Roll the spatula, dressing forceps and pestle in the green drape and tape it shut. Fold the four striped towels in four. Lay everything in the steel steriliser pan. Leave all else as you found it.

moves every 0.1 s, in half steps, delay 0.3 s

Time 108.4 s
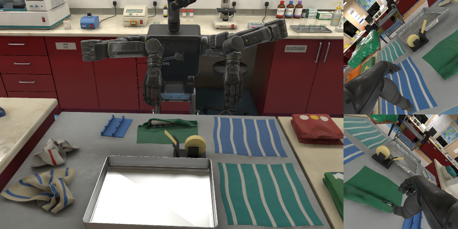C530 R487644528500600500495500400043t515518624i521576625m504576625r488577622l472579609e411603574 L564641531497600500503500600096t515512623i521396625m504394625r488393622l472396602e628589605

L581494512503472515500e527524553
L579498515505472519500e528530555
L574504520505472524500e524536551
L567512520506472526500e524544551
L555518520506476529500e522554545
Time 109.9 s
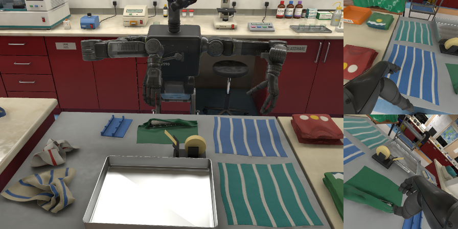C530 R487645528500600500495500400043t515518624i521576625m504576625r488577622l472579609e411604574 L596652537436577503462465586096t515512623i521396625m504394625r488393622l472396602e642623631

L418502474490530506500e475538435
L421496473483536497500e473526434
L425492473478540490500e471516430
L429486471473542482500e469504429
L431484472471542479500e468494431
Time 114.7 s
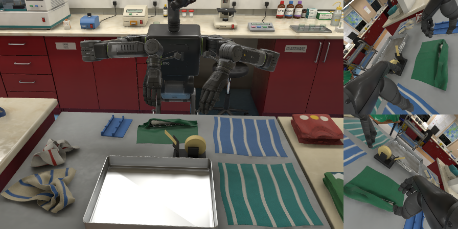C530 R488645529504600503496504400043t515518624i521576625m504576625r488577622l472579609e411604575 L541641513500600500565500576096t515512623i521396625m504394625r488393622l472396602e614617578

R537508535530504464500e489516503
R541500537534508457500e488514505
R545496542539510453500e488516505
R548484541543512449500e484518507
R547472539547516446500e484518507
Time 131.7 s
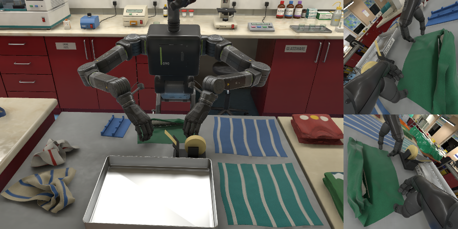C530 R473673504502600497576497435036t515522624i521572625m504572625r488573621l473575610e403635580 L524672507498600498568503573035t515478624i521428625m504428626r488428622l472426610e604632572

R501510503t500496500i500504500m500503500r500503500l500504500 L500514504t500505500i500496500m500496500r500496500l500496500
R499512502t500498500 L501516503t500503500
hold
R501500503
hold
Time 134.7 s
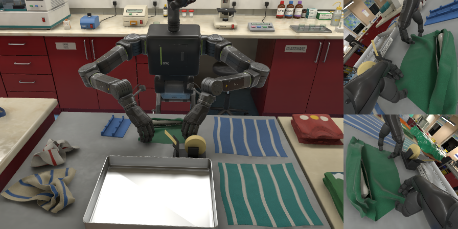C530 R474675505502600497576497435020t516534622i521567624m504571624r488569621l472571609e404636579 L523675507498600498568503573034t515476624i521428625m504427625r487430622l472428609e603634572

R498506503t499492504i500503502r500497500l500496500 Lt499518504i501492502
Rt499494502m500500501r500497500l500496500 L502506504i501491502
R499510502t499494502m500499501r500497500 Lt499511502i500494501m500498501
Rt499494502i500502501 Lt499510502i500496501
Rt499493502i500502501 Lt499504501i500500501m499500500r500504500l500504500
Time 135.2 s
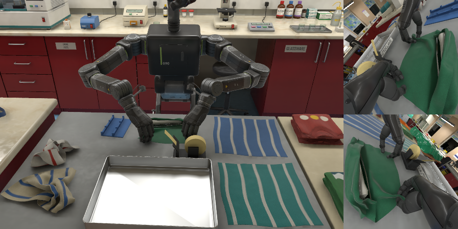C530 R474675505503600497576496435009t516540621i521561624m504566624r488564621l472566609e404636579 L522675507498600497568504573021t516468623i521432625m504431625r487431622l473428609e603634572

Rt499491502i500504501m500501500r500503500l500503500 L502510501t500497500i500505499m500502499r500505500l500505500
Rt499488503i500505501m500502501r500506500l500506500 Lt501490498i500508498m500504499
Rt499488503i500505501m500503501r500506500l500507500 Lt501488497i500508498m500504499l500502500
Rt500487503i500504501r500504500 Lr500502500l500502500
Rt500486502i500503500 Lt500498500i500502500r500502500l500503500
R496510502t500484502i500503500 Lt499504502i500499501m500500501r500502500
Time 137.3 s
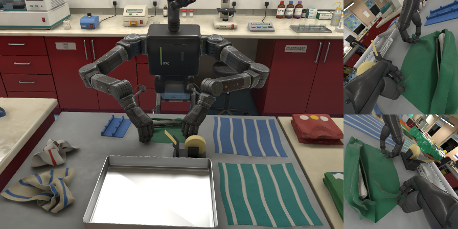C530 R475675504503600497576496435001t516543621i521558623m504560623r488559621l472561609e404637579 L522675507497600497568504573010t515462622i521437625m504437624r488440622l473438609e603634572

R499510502t499492503i500505502r500502500 Lt502484494i499510497m500506499r500501500l500501500
Rt500498501i500502501m500501501r500500501l501500500 Lt502483493i499511497m500506499
R499512502t501506498i500497499m500499500r500499500 Lt501490496m500504499r500501500l500501500
Rt501511496i500494498m500497499l500499500 L503510502t501495498i500506498r500502500l500502500
R498510503t502518492i499490496m500495498 Lt502493497i500508497m500502499r500503500l500503500
Rt502518491i499489496m500495498 L502510501t501494498i500508498m500502500
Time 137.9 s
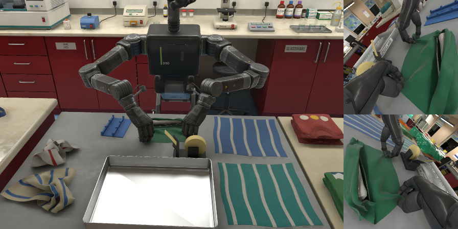C530 R475675504503600497576496435006t516540622i521561625m504561624r488559622l472561609e405636579 L522675507497600497568504573000t516451618i521443623m504443623r488441622l472439609e603634572

R496510502t503521489i499486495m501494498r500499500 Lt502486493i499512496m501504499
R497510501t504521488i500485495l500499500 Lt503485493i499512496r500501500l500501500
Rt504522487i500484494m500494498 L502510501t503481489i499515494m500505498r500501500l500501500
Rm500493498r500499500l500498500 Lt504480489i499516494m500506498r500502500l500501500
Rt503522487i498484494 Li499516493m500507497l500502500
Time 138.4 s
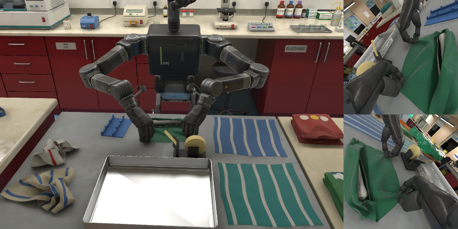C530 R475675504503600497576496435000t516548620i520560624m504558623r488558621l472560609e405637579 L522675507497600497568504573000t516450619i521443624m504445623r488444622l472442609e603634572

Ri498483494r500498500 Li498516493
R499510502t503523487l500499500 Lt504480488i498517493m501507497r500501500
Rm500494497
R499510502i499483493m500493497r500499500
Rl501499500 Lr500501500l500501500
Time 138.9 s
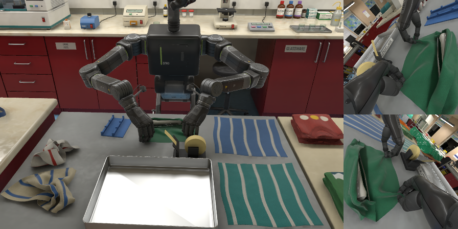C530 R475675504503600497576496435000t516548620i521559624m504556624r488557621l472558609e405637579 L522675507497600497568504573000t515449619i521444624m504446623r488446622l472445609e603634572

Rt504524486i499482493 L502510501
Lt504479488
Li500518492
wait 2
Li495516493m500508496r500501500
Li495514494m500508497l501501500
Li496515493
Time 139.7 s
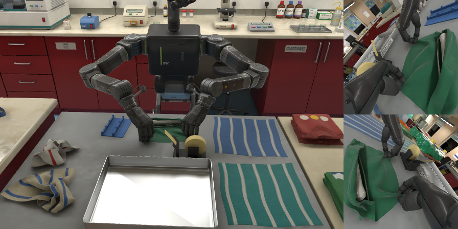C530 R475675504503600497576496435000t517548620i523559624m504555624r488555621l473557609e405637579 L522675506497600497568504573000t516448619i525446624m505446624r488448622l472446609e603634572

Rr500499500 Lt505479488i498516493
L503510502
Lm500508496
Lt504479487r500501500
Lm501509496
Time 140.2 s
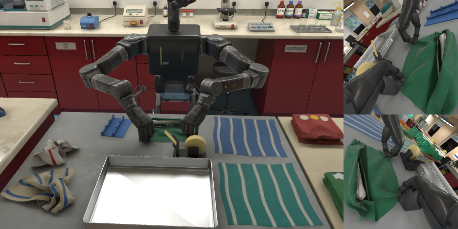C530 R475675504503600497576496435000t517548620i523559624m504555624r488554621l473557609e405637579 L522675506497600497568504573000t515448620i524447624m504446624r488449622l473447609e603634572

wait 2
R498506503 L502506504
R499502506499500502500 L502502504498500499500
R499496509497500501500 L503494506497500498500
R499488509495500501500l500499500 L503486511494500499500
R500478512495502501500m501493497 L502476513493500500500
R501470514492500502500 L501470514493500500500l500501500
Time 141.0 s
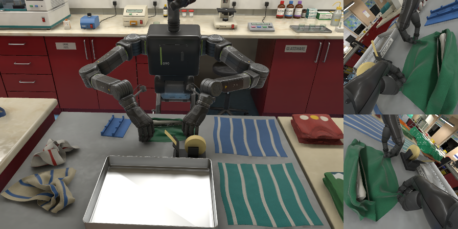C530 R475675504503600497576495435000t517549620i523559625m504555624r488554621l473557609e405637579 L522675506497600496568504573000t516447619i525448624m505446624r488450622l473447609e603634572

R502470517492500502500t503523487 L500470516491500499500
R500472516490500501500 L499472518491500499500
R502474517491500499500 L501474519491500499500
R501476519490500501500t503524486i497481492 L500476521490500501500
R503476523490500501500r500499500 L500476523490500501500
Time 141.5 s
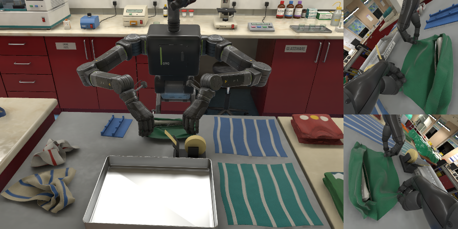C530 R475670507502600491576493435000t517549620i523559625m504555624r488554621l473556609e402635581 L522670509498599490568509573000t516447619i525448624m505446624r488450622l473448609e606633573

R504476525490500501500m501492497l500499500 L501476526490500501500
R503478527488500500500 L501476526490500501500
R502480529488500500500 L500478528488500500500
R502484529490500501500i498480492m500492496 L501484531489500498500
R504486530490500501500 L502486533491500499500
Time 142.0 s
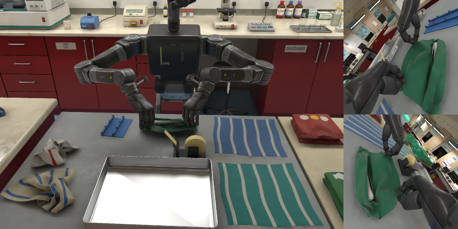C530 R476664511501598482576488436000t517550620i522560625m504556624r488553621l473555609e398634583 L522664514497598482568515572000t516447619i525448624m505446624r488450622l473448609e609631576

R503490532490500501500i497480492 L503490532490500501500
R503494532489500498500m501492496 L503494532490500501500
R503496532489500498500t503523486 L500496532488500500500e514500512
R500498532490500501500 L501498531489500498500
R502498533490500501500 L502498533491502499500
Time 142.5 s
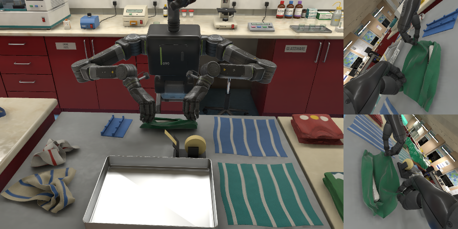C530 R476661519501596472576481437000t517551620i523559625m504555624r488553621l473555609e393634588 L523660522497596472567523570000t516447619i525448624m505446624r488450622l473448609e614632579

R502498533490500501500e485500514 L502500533491502499500
R502498529493500500500 L501498531490500501500
R501498526493500500500 L501498526492500502500
R501498519 L501498522495500501500
R502500517496498500500 L503500515
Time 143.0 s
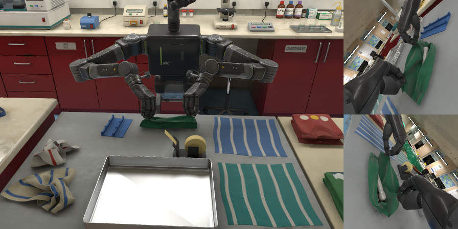C530 R477660525500593464576477439000t517551620i523559625m504555624r488553621l473555609e390635592 L523660528497593464568528568000t516447619i525448624m505446624r488450622l473448609e617632582

L499498509498500499500
L500498504
hold
hold
hold
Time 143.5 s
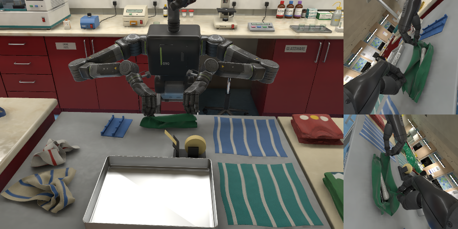C530 R477660529500592461576475440000t517551620i523559625m504555624r488553621l473555609e388635594 L523660532497592461568531567000t516447619i525448624m505446624r488450622l473448609e618634584

hold
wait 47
R499498506497502501500 L500498504497500501500
R500498512 L501498510
R500500516496500500500 L500500516496500500500
R501500519494500499500 L500502521495500501500
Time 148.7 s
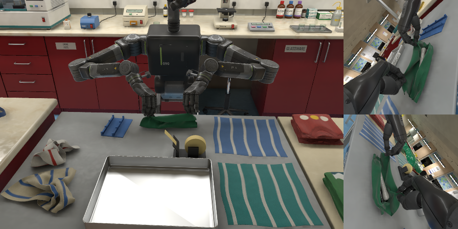C530 R477661529500592461576475440000t517551620i523559625m504555624r488553621l473555609e388635594 L523660532497592461568531567000t516447619i525449624m505446624r488450622l473448609e618634584

R500504523493500500500 L499506525493500500500
R501506526490500501500 L502506529490500501500
R500508528490500501500 L502508529490500501500
R501508526491500499500 L501510526490498501500
R500510523491500499500 L500512523491500499500
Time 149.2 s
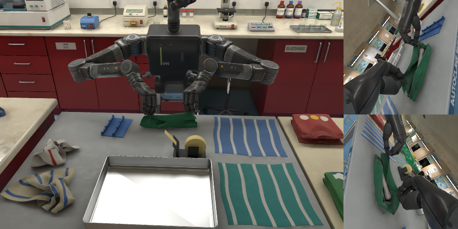C530 R477661532500591457576472441000t517551620i523559625m504555624r488553621l473555609e386636596 L523661535496590457568534565000t516447619i525449624m505446624r488450622l473448609e619635585

R500512521493500500500 L501512522493500500500e506510510
R500514521493500500500 L502514520493500500500e505510512
R501516519495500501500 L501518519e503514511
R502520517495500501500 L500522516496500500500e503518511
R501522514496500500500 L501522514496500500500e503518511
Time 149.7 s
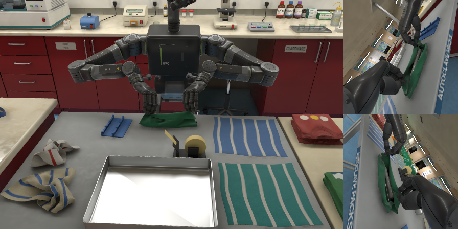C530 R477664537500587451576468443000t517551620i523559625m504555624r488553621l473555609e384640600 L523663541496587450567539563000t516447619i525449624m505446624r488450622l473448609e621639588

R500520512496500500500 L502522513495500501500e503518511
R500516512496500500500 L501518510495500501500e503516511
R499514509 L500516507496500500500
R500510504497500501500 L501510505
hold
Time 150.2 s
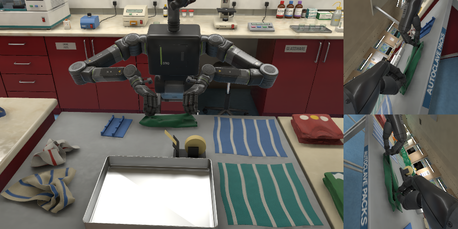C530 R477669541500585447576466445000t517551620i523559625m504555624r488553621l473555609e384644603 L523669544495584447567542561000t516447619i525449624m505445624r488450622l473448609e621643591

hold
hold
hold
hold
L499498502
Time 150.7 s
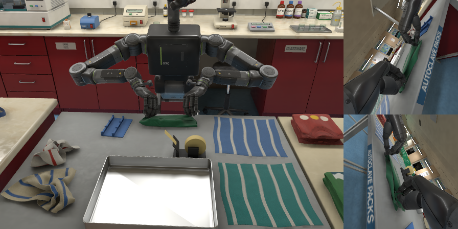C530 R477671541499584445576465445000t517551620i523559625m504555624r488553621l473555609e383645604 L524671545495583445567543560000t516447619i525449624m505445625r488450622l473448609e622645592

hold
hold
hold
hold
hold
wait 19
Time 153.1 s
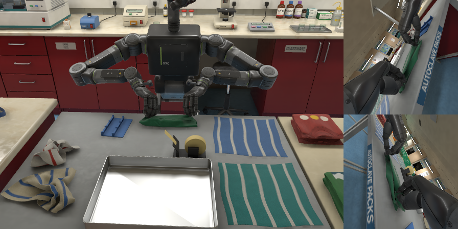C530 R477671541499584445576465445000t517551620i523559625m504555624r488553621l473555609e383645604 L524671545495583445567543560000t516447619i525449624m505445625r488450622l473448609e622645592

hold
hold
hold
hold
hold
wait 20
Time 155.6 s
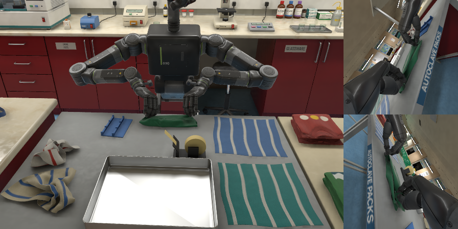C530 R477671541499584445576465445000t517551620i523559625m504555624r488553621l473555609e383645604 L524671545495583445567543560000t515447619i525449624m505445625r488450622l473448609e622645592

hold
hold
hold
hold
hold
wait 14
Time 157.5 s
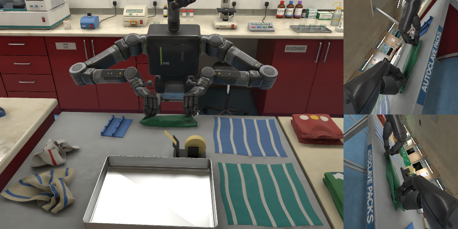C530 R477671541499584445576465445000t517551620i523559625m504555624r488553621l473555609e383645604 L524671545495583445567543560000t515447619i525449624m505444625r488450622l473448609e622645592

hold
hold
hold
hold
hold
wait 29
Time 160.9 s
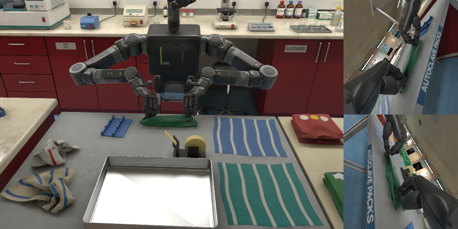C530 R477671541499584445576465445000t517551620i523559625m504555624r488553621l473555609e383645604 L524671545495583445567543560000t515447619i525449624m505444625r488450622l473448609e622645592

hold
R500498500 L501496498
R500496496 L500496493
R501494491 L500496488
R500494488 L500496488
R499496490 L500494488
R500496493 L500494493
Rt502515492i497484494m501495498r500501500l500501500 L500496496t503488493i496509495m500508496r500498500l500498500
R500496500t500499500i497492498m500499500r500503500l500503500 Lt501504501i496501499m500502498r500495500l500495500
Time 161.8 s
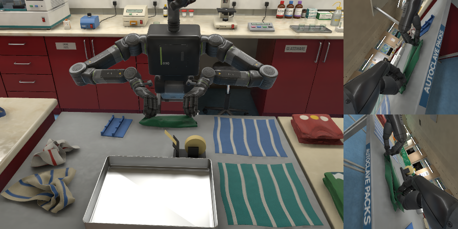C530 R477671540499584446576465445000t517551620i523559625m504555624r488553621l473555609e384645603 L524671543495583445567543560000t515447619i525449624m505444625r488450622l473448609e621645592

Rt499487504i498497500m500502501r500505500l500505500 L500498500t500516505i498495502m500499500r500493500l500494500
Rt499485504i499498500m500503501 Lt500518505i499496501m500498500l500494500
Rt499486504i499498500 Lt502518505
Ri500502500m500503500r500502500l500503500 Lt501508502i499496500m500497500r500497500l500497500
Rt500496500i500503500m500503500r500503500l500503500 Lt500503500i499496500m500497500r500497500l500497500
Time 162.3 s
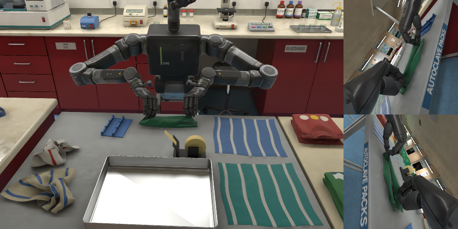C530 R477670539499584445576465445000t516547621i521559626m504555625r488556621l473558609e384645603 L524670541495583445567543560000t513450620i522446624m504444625r488445622l473443609e621644591

Rt500499500 Lr500497500
hold
Rt500499500i500502500m500502500r500502500l500502500 Lt500503500i500497500m500497500r500497500l500497500
Rt500497500i500503500m500503500r500503500l500503500 Lm500497500r500497500l500496500
Rm500503500l500503500 Lm500497500l500497500
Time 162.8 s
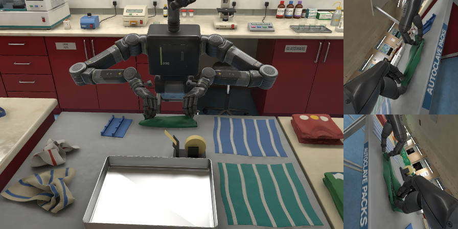C530 R477670539499584445576465445012t515533625i521560626m504560625r488560621l473562609e384645603 L523670541495583445567543560012t515467624i521440625m504440625r488440622l473438609e621644591

hold
hold
hold
Rt500499500i500502500m500501500r500502500l500501500 Lt500504500i500496500m500497500r500497500l500497500
Rt500497500i500503500m500503500r500503500l500503500
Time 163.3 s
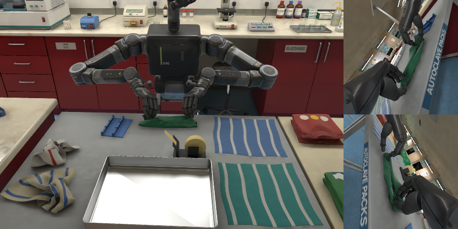C530 R477670539499584445576465445018t515530625i521563626m504563625r488564621l472566609e384645603 L523670541495583445567543560018t515469624i521437625m504436625r488436622l473434609e621644591

Ri500503500r500503500 L501496503
Lt500501500
R501496503
hold
Rt500499500i500501500m500501500r500501500l500501500 Lt500501500i500499500m500498500r500498500l500498500
